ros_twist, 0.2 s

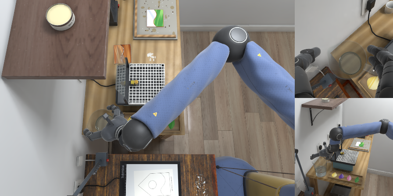R 912 -457 1047, 61 -34 -71, -67 -70 -25, 120, tips 0 -70 177, 15 67 178, -15 77 178. Camera 710 -336 1900, 0 -25 -97, -100 0 0

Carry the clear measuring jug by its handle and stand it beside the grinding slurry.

twist: {linear: {x: -0.032, y: 0.014, z: 0.055}, angular: {x: -0.10, y: -0.28, z: 0.11}}
gripper: {position: 0.113}
thumb: {thumb_x: 0.000, thumb_y: 0.014, thumb_z: 0.000}
index: {index_x: 0.000, index_y: -0.035, index_z: 0.000}
middle: {middle_x: 0.000, middle_y: 0.000, middle_z: 0.000}
